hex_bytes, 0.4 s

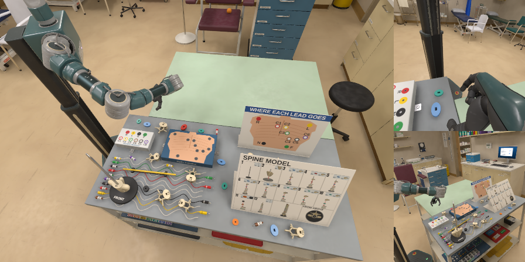R -294 840 785, -36 87 -34, -69 -1 72, 42, tips 15 7 119, 15 86 119, 6 44 74, -10 40 66, -22 39 60. Base. Camera 969, -4 82 58, 100 5 0

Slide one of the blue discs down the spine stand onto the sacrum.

800828B42A4A7FF4188E8800800800800800800800800800800800800800800800800800800
